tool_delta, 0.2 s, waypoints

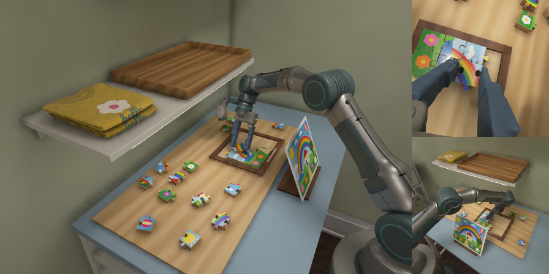R 111 644 946, -26 88 -41, -84 0 53, 44. Base. Camera 694, -1 54 84, 100 1 0

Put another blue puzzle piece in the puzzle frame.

R500500502501500499491 B500500500
